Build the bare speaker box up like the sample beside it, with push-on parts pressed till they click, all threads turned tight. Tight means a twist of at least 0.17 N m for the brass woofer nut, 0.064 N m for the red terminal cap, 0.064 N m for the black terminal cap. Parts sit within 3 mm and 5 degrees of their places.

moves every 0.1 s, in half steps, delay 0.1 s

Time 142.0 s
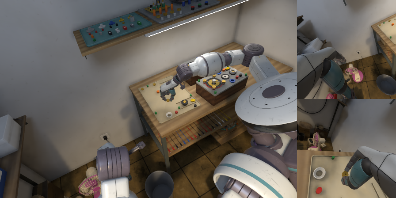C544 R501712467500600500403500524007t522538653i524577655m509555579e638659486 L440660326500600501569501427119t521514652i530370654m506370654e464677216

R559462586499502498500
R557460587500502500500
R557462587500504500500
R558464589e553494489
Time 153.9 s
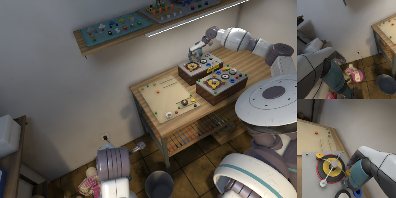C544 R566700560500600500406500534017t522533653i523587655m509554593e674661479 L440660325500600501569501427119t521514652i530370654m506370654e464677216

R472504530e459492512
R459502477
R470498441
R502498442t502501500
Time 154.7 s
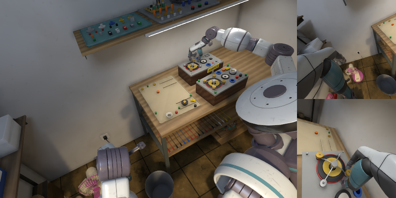C544 R566700560500600500406500534018t521532653i523587655m509554593e674661479 L440660325500600501569501427119t521514652i530370654m506370654e464677216

R472504530i499496500e457492516
R460500479i500499500e486494505
R470496441e521498492
R502494442e543498484
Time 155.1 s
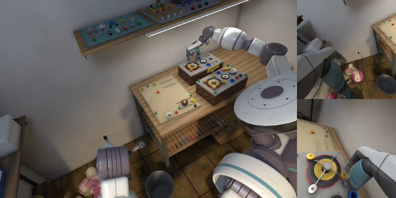C544 R561701563501600499406501534019t518529654i523583655m509554593e668660481 L439660326500600500569501427119t521514652i530370654m506370654e464677216

R529498469t504505499
R541504523t501502500
R530506559
R499504560
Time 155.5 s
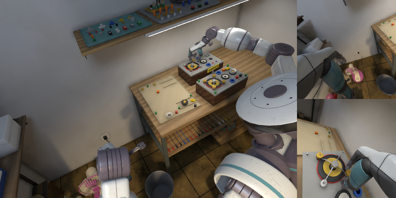C544 R566700560500600500406500534017t522533653i523587655m509554593e675660478 L440660325500600501569501427119t521514652i530370654m506370654e464677216

R472502530i499496499
R460498479
R470498441t500499500e523494494
R501498443e543494484
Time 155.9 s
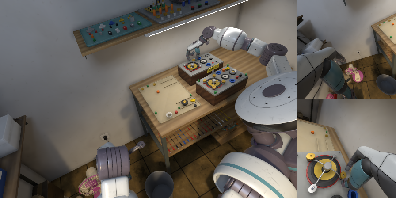C544 R562701563501600499406501534018t518530654i523583655m509554593e668661481 L440661326500600500569501427119t521514652i530370654m506370654e464677216

R528498470t503504499
R540496521i500499500
R532508556i500499500
R499502557
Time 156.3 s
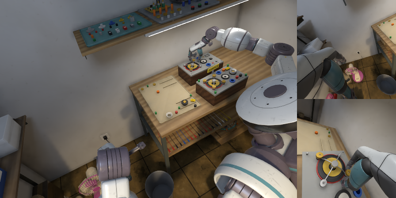C544 R566701560500600500406500534017t521533653i522588655m509554593e674660479 L440660325500600501569501427119t521514652i530370654m506370654e464677216

R472502537i500495499
R472498513
Ri500499500
Rt500499500
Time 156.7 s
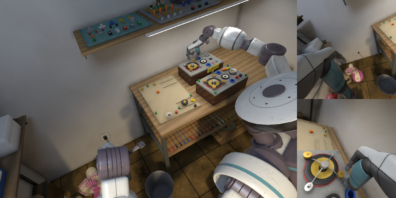C544 R563701567500600499406501534015t522533653i523583654m509554593e666660481 L440661326500600500569501427119t521514652i530370654m506370654e464677216

R501500502
R498502497
R486502466
R480500438e535494487
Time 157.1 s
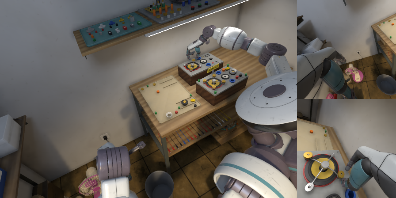C544 R562701566500600500406501534016t521533653i523583655m509554593e666660481 L440660326500600501569501427119t521514652i530370654m506370654e464677216

R502498442
R528496470t503504500
R541500523
R530502559
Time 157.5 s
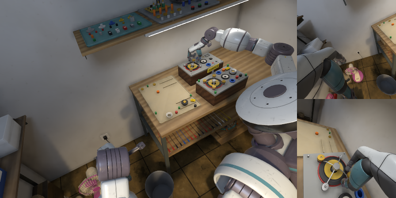C544 R565701557501600500406500534016t521532653i523583655m509554593e674660479 L440660325500600501569501427119t521514652i530370654m506370654e464677216

R500504559
R472502530
R460498479e488492504
R470496441
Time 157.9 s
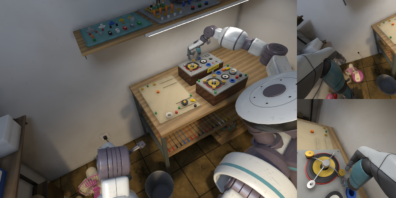C544 R563701566500600499406500534015t522533653i523583655m509554593e668660481 L440660326499600500569501427119t521514652i530370654m506370654e464677216

R502498442
R528498470
R539502524
R529502561
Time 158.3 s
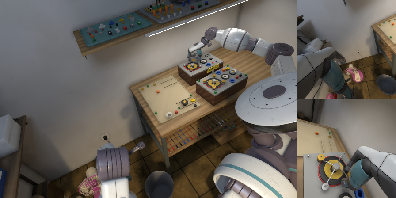C544 R565701557501600500406500534016t521532653i523583655m509554593e674660479 L440660325500600501569501427119t521514652i530370654m506370654e464677216

R500504559
R472502530e457492516
R460498479e486490505
R470496441
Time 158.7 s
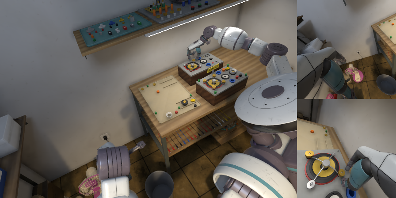C544 R563702566500600499406501534016t522533653i523583655m509554593e668660481 L440661326500600500569501427119t521514652i530370654m506370654e464677216

R502494442
R529500469
R541502523
R529504561
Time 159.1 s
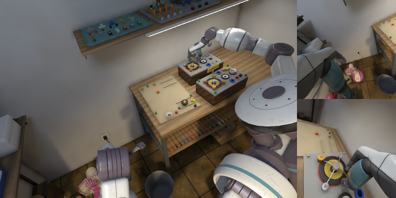C544 R565700557500600500406500534016t521532653i523583655m509554593e674660479 L440660325500600501569501427119t521514652i530370654m506370654e464677216

R499504560
R472502530e459492512
R461498476e490490503
R470496441
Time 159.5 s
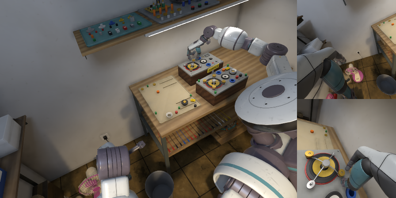C544 R563701566500600499406500534016t522533653i523583655m509554593e668660481 L440660326500600500569501427119t521514652i530370654m506370654e464677216

R502502442
R527496473
R541500523
R530502559
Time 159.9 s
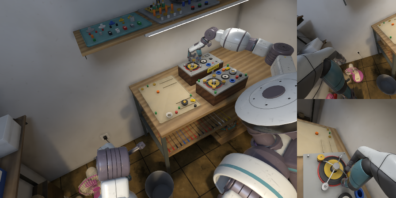C544 R565701557501600500406500534016t521532653i523583655m509554593e674660479 L440660325500600501569501427119t521514652i530370654m506370654e464677216

R499504557
R471504528e457492516
R460498479e486490505
R471496442e521496492
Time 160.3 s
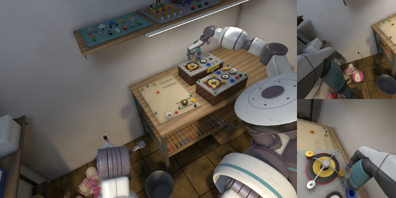C544 R563702565500600499406501534016t521533653i523583655m509554593e668660481 L440661326500600500569501427119t521514652i530370654m506370654e464677216

R501494443
R529500469
R541504523
R529502561
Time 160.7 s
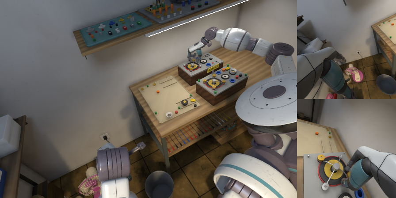C544 R565701557501600500406500534016t521532653i523583655m509554593e674660479 L440660325500600501569501427119t521514652i530370654m506370654e464677216

R499502560
R472504530
R462500478e490492503
R470498441
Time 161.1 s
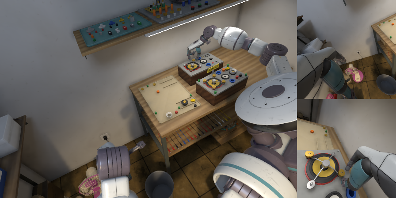C544 R563701566500600499406501534016t522533653i523583655m509554593e668660481 L440660326500600500569501427119t521514652i530370654m506370654e464677216

R501496443
R528498470
R541502523
R531504557
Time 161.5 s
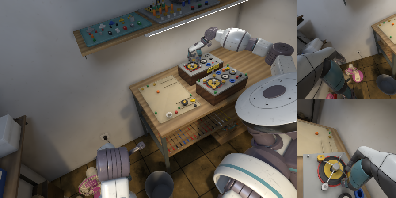C544 R565700557501600500406500534016t521532653i523583655m509554593e674660479 L440660325500600501569501427119t521514652i530370654m506370654e464677216

R502504538
R480502497
R479498481e497492502
R490496490
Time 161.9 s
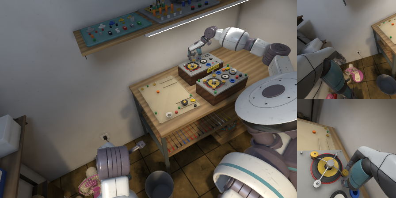C544 R564701562500600499406501534016t522533653i523583655m509554593e671661480 L440660326500600500569501427119t521514652i530370654m506370654e464677216

hold
hold
hold
hold
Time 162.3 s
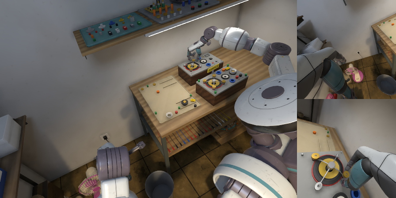C544 R564701561500600500406501534016t522533653i523583655m509554593e671659480 L440660326500600501569501427119t521514652i530370654m506370654e464677216

R500490500
R500478500
R500468500
R500464500
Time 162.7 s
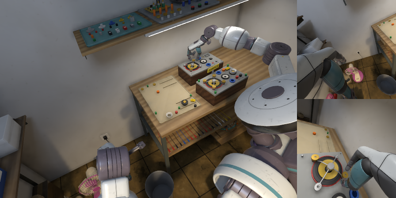C544 R564698561500600500406500534016t522533653i523583655m509554593e671659480 L440660326500600501569501427119t521514652i530370654m506370654e464677216

R500476500
hold
hold
hold
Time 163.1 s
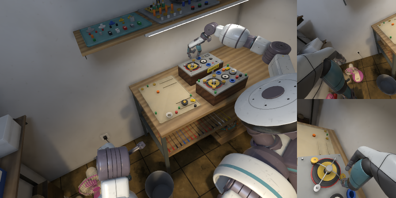C544 R564694561500600500406500534016t522533653i523583655m509554593e670658480 L440660325500600501569501427119t521514652i530370654m506370654e464677216

R500500500
Re500488500
Re502478499
Re505476497
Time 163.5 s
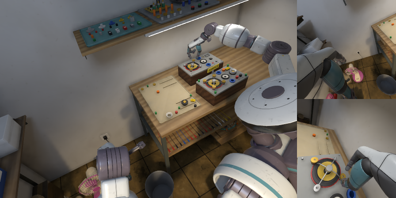C544 R564694561501600500406501534016t522533653i523583655m509554593e670657480 L440660326500600501569501427119t521514652i530370654m506370654e464677216

Re502474496 Le500502500
Re502472496 Le500500500
Re500474497
Re499468496
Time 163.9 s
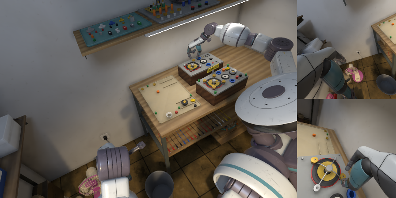C544 R564694561501600500406501534016t522533653i523583655m509554593e671651479 L440660326500600501569501427119t521514652i530370654m506370654e464677216

Re499470496
R502502499e499472496
Re498472497
hold
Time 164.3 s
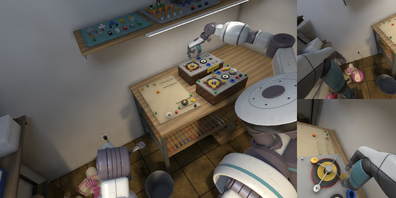C544 R563694561500600500406501534016t522533653i523583655m509554593e671645478 L440660326500600501569501427119t521514652i530370654m506370654e464677216

hold
hold
R485486496t500498500i500502500
R465472488500498500500e479502508
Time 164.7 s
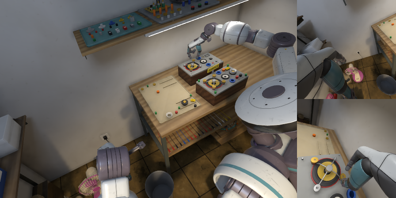C544 R564694561501600500406501534016t522533653i523583655m509554593e671643478 L440660326500600501569501427119t521514652i530370654m506370654e464677216

R434472481
R414488476500496500500
R401496472500496500500
R400504471500496500500e437482511
